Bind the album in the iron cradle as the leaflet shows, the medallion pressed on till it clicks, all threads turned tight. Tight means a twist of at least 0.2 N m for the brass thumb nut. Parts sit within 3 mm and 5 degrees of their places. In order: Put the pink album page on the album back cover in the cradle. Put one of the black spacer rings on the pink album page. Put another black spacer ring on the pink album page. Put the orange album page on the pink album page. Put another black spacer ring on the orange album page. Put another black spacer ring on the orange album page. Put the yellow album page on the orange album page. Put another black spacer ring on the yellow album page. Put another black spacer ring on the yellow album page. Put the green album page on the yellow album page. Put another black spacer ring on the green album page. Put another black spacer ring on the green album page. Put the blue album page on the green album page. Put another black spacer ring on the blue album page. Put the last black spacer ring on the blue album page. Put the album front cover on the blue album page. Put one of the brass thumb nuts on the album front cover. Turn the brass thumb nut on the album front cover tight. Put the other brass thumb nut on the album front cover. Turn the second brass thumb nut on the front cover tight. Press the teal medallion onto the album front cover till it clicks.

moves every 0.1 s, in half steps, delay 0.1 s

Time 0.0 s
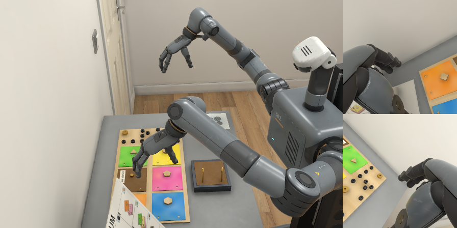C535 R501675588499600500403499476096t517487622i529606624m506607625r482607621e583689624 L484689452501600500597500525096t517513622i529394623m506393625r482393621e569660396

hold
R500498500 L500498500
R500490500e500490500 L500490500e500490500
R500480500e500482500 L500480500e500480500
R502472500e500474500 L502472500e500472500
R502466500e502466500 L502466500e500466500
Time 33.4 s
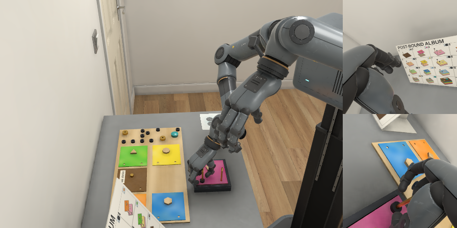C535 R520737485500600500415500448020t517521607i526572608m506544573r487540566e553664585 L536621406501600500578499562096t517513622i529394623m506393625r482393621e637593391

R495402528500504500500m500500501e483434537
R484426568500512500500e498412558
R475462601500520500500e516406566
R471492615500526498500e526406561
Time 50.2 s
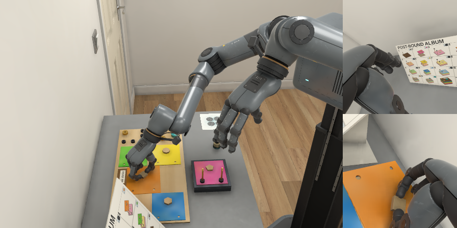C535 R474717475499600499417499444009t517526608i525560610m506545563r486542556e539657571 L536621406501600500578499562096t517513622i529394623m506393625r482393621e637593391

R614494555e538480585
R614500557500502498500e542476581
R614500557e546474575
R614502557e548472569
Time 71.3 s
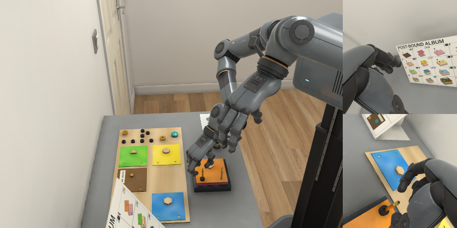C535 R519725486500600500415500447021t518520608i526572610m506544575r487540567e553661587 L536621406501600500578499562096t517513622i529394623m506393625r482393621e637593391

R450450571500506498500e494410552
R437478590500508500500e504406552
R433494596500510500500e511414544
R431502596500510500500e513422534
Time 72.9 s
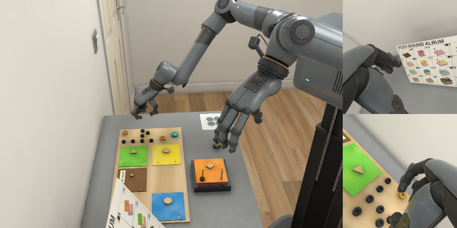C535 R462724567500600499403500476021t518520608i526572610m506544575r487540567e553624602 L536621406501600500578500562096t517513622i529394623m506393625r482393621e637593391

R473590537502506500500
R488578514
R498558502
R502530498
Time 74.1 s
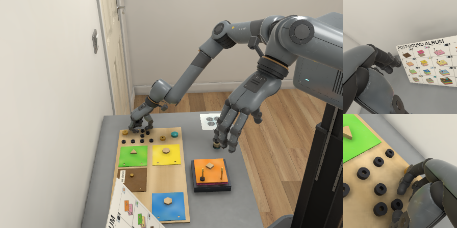C535 R458747572500600500402500478013t518525608i526566609m506544575r487540567e551646596 L536621406501600500578499562096t517513622i529394623m506393625r482393621e637592391

R502504500i500495500
R502504500500500500500t500502500i500495500
Rt500503500i500495500
R502504502t500504500i500495500
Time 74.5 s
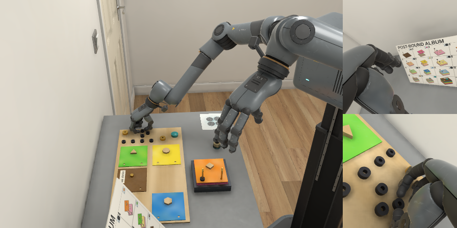C535 R458747571500600500402500478009t518527608i525561609m506544575r487540567e551646595 L536621406501600500578500562096t517513622i529394623m506393625r482393621e637592391

Rt500504500i500495500
Rt499500500i500499500
Rt500502499i500498498m500500499
Rt500504498i500496497m500500497r500500497
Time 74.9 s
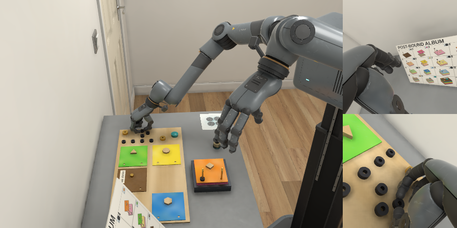C535 R458747572500600500402500478006t517529608i525558609m506544575r487540567e552646595 L536621406501600500578500562096t517513622i529394623m506393625r482393621e637593391

Rt501506498i500494497
R502498502m500500497r500500497
R502492502t501506498i500493497m500500497r500500497
R500482500m500500497r500500497
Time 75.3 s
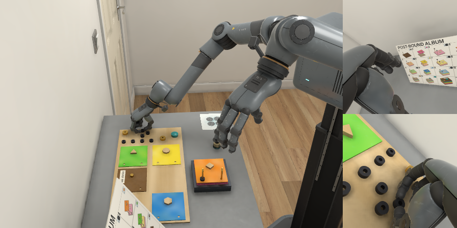C535 R459747572500600500402500478005t517530607i525557609m506544571r487540563e552645596 L536621406501600500578499562096t517513622i529394623m506393625r482393621e637593391

R500476500m500500497
R500484500m500500497r500500497
hold
R500498500m500500497r500501497
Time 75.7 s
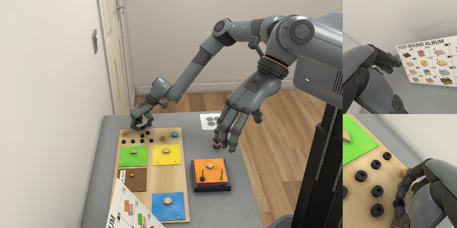C535 R459744572500600500402500478004t517530607i525557609m506544567r487541560e552643597 L536621406501600500578500562096t517513622i529394623m506393625r482393621e637593391

hold
R500496500
R502476498m500501498r500501499
R506450496500498500500
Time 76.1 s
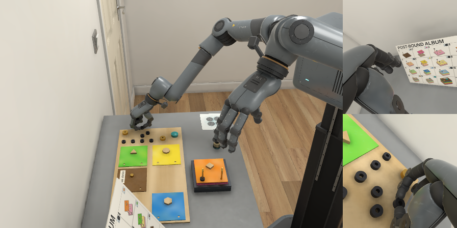C535 R458741572500600500402500478004t517530607i525557609m506544565r487542558e552641598 L535621406501600500578499562096t517513622i529394623m506393625r482393621e637593391

R514422488500496500500
R525408475500496500500
R543410457500494498500
R558426440500492498500
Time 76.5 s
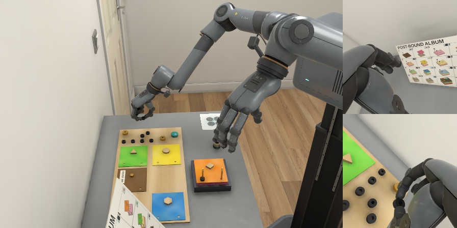C535 R464723566500600500403500475005t517530607i525557609m506545564r487542557e554623603 L536621406501600500578499562096t517513622i529394623m506393625r482393621e637593391

R570448426500490498500e510432504
R578468416498488498500e512454504
R581484412498488500500e514482508
R582492414500490500500e514502512
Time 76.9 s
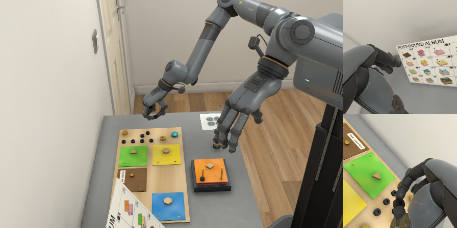C535 R480715548500600500406500467005t517530607i525557609m506545564r487542557e557614605 L536621406501600500578499562096t517513622i529394623m506393625r482393621e637593391

R580496416500490498500e506514506
R580498414498488498500e504522506
R580500414498488500500e498532498
R580500414500488500500
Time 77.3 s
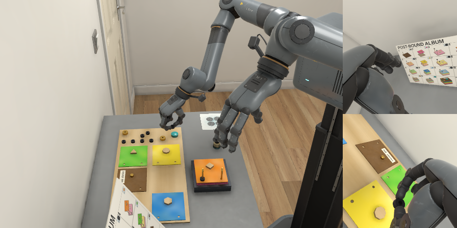C535 R497715530500600500409500460005t517530607i525557609m506545564r487542557e558619606 L536621406501600500578499562096t517513622i529394623m506393625r482393621e637593391

R579500412500488498500
R580498414500490498500
R580498416500490500500
R580498414498490500500
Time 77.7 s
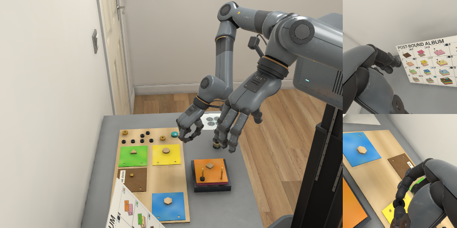C535 R515715511500600501412500453005t517530607i525557609m506545564r487542557e557633604 L536621406501600500578499562096t517513622i529394623m506393625r482393621e637593391

R578498414498490500500e493590468
R578500414500492500500e491592456
R572502422500494500500e495590450
R562506432e499580450
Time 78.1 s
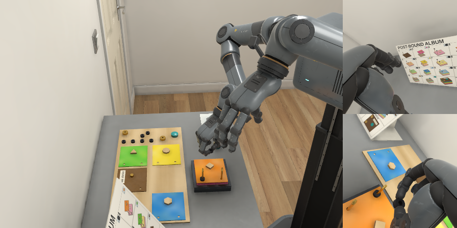C535 R531715492499600500415500448005t517530607i525557609m506545564r487542557e556654595 L536621406501600500578500562096t517513622i529394623m506393625r482393621e637593391

R541514455500498498500
R519520479
R506516496
R502506500
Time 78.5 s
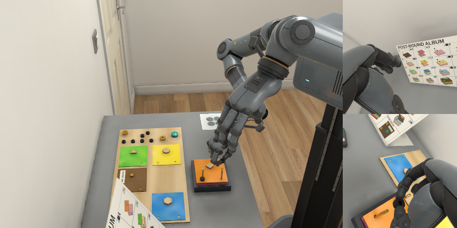C535 R537718486500600501415500447005t517530607i525557609m506545564r487542557e556661590 L536621406501600500578499562096t517513622i529394623m506393625r482393621e637593391

hold
hold
R500512500
R502524500
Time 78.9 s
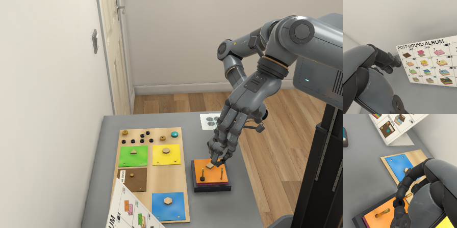C535 R537720486500600500415500447005t517530607i525557609m506545564r487542557e557662590 L536621406501600500578499562096t517513622i529394623m506393625r482393621e637593391

R502526500
R500522500
R500518502
R500512500
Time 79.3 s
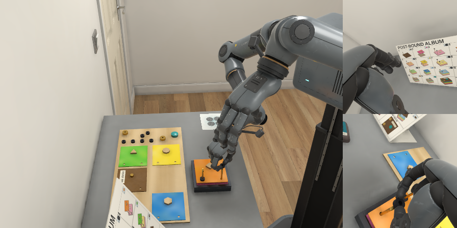C535 R537725486500600500415500447005t517530607i525557609m506545564r487542557e558664589 L536621406501600500578499562096t517513622i529394623m506393625r482393621e637593391

R500512500
R502512500
R502516500
R500520500
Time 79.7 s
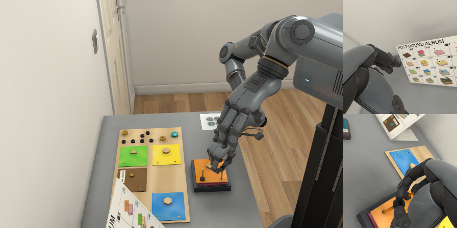C535 R538728486500600500415500447005t517530607i525557609m506545564r487542557e559665589 L536621406501600500578499562096t517513622i529394623m506393625r482393621e637593391

R500526502
R500532500
R500534500
R500532500
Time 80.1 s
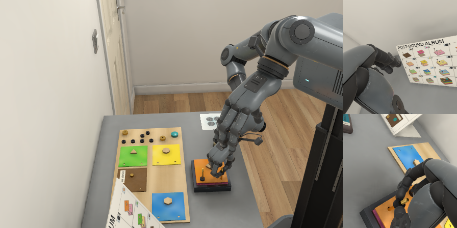C535 R538734486500600501415500447005t517530607i525557609m506545564r487542557e561667588 L536621406501600500578499562096t517513622i529394623m506393625r482393621e637593391

R502528500t502505499i499492496r500501499e502506496
R502522500
R500512500
hold
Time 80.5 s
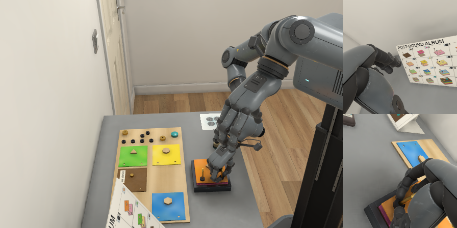C535 R538739486500600500415500447005t517530608i525557609m506545564r486543556e561669587 L536621406501600500578499562096t517513622i529394623m506393625r482393621e637593391

hold
Rt502504499i500495497
Rt501501500i500498499
R500498500t500499500i500501500
Rt500499500i500501500
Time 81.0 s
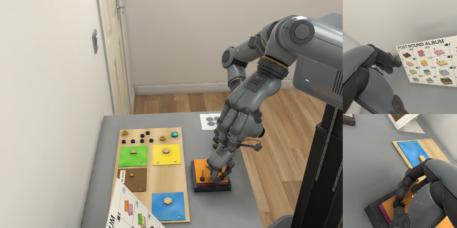C535 R538739486500600500415500447006t518529608i525557609m506545564r486543556e561669587 L536621406501600500578499562096t517513622i529394623m506393625r482393621e637593391

Rt500498500i500502500
Rt500497500i500502500
Rt500494500i501507500m500500502r500499502
Rt500490501i501513500m500499505r500499505
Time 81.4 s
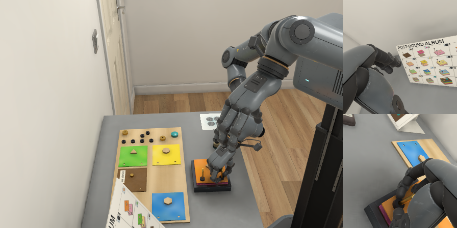C535 R538739486500600500415500447010t517526608i525560609m506545564r486543556e561669587 L536621406501600500578499562096t517513622i529394623m506393625r482393621e637593391

Rt500488502i502517499m500498507
Rm500499508r500499505
Rt500496499r500499505
Rm500500504
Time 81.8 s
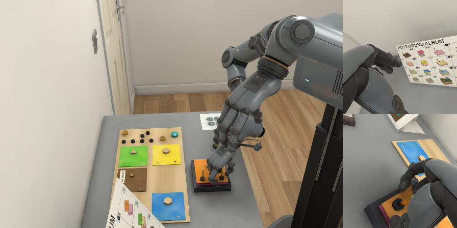C535 R538739486500600500415500447029t517515610i527577609m506543572r487542562e561669587 L536621406501600500578499562096t517513622i529394623m506393625r482393621e637593391

R500496500t500500498m500500502r500499504
R500474500
R500446502
R496416504
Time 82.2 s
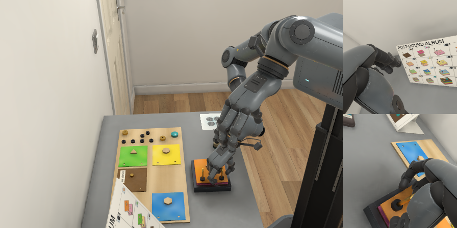C535 R538735486500600500415500447029t517515608i527578609m506544575r487540566e560667588 L536621406501600500578499562096t517513622i529394623m506393625r482393621e637593391

R486400514500502500500e475450523
R459420541500506500500e477428539
R430454568500510500500e488410552
R416482582500512500500e498406552
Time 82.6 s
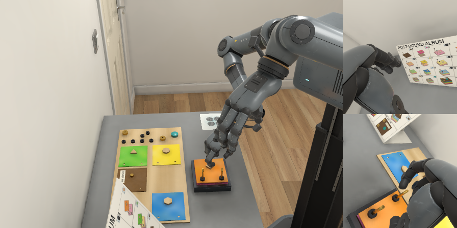C535 R531717492500600500414500450029t517515608i527578609m506544575r487540567e556652597 L536621406501600500578500562096t517513622i529394623m506393625r482393621e637593391

R410496587500514500500e503410542
R410502587500516500500e503416530
R412502587500518500500
R412508585502518502500
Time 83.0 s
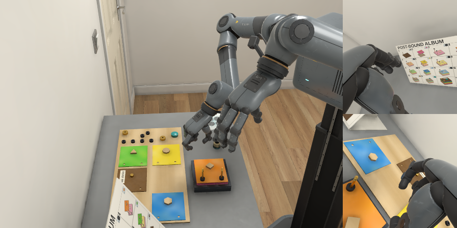C535 R512716511501600499409500459029t517515608i527578609m506544575r487540567e557633604 L536621406501600500578500562096t517513622i529394623m506393625r482393621e637593391

R412518585502518502500
R416536582500518500500
R424554576500516500500e506526500
R442576558500514502500e506560492
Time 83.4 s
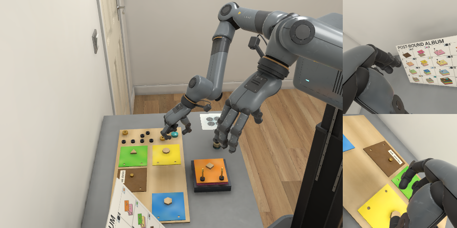C535 R493721529501600500404501472029t517515608i527578609m506544575r487540567e558632605 L536621406501600500578500562096t517513622i529394623m506393625r482393621e637593391

R459590537500510502500
R480582517
R496560504500502502500
R502532498
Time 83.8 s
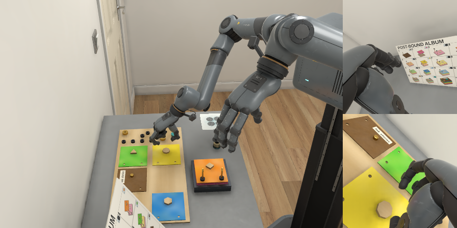C535 R486737537501600499403500477029t517515608i527578609m506544575r487540567e560644603 L535621406501600500578500562096t517513622i529394623m506393625r482393621e637593391

hold
hold
R502500500
hold
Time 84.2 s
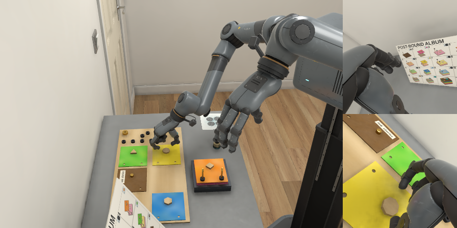C535 R486741537500600500402500478029t517515608i527578609m506544575r487540567e561648602 L536621406501600500578500562096t517513622i529394623m506393625r482393621e637593391

hold
R500516496t500505500i500495501
R498530494
R498530496
R498520500t500503500i500495500
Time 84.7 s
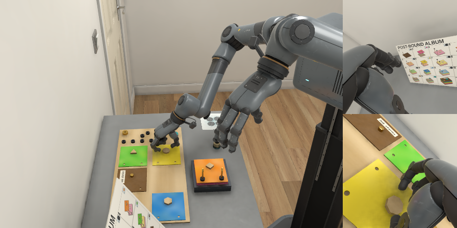C535 R486745536500600500402500478024t517519608i526574609m506544575r487540567e562652600 L536621406501600500578500562096t517513622i529394623m506393625r482393621e637593391

R500510502t500503500i500495500
Ri500495500
Rt500497500i500495500
Ri500495500
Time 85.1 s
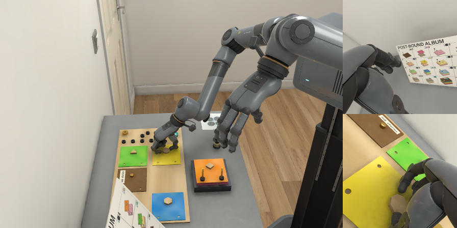C535 R486747536500600499402499478018t518521608i526569609m506544575r487540567e562653600 L536621406501600500578500562096t517513622i529394623m506393625r482393621e637593391

R500504500i500495500
Ri500495500
Ri500495500
Ri500495500
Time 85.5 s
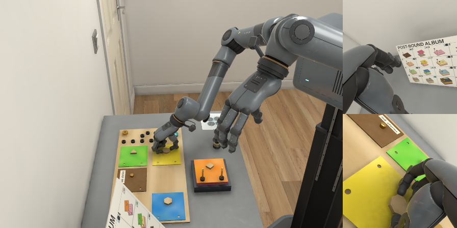C535 R485747536500600499402499478019t517518607i525563609m506544575r487540567e562653600 L536621406501600500578499562096t517513622i529394623m506393625r482393621e637593391

Rt500503500i500499499
Rt500506499i500497498m500500497r500500497
Rt501508499i500495497
R500502502m500500497r500500497
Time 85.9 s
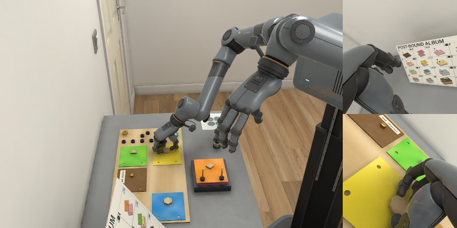C535 R486747536500600499402500478016t517521607i525562608m506544573r487540565e562653600 L536621406501600500578500562096t517513622i529394623m506393625r482393621e637593391

R500498502t500506499i499491497m500500497r500500497
R498492502i499491496m500500497r500500497
R498484502502502500500m500500497
R500478500m500500497r500500497
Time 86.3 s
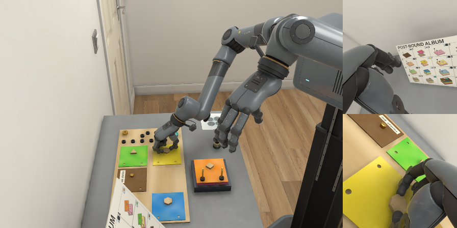C535 R486746536500600500402500478014t517524608i525564610m506544569r487540562e562652600 L536621406501600500578499562096t517513622i529394623m506393625r482393621e637593391

R502482500500500500500
Rm500500497r500501497
hold
hold
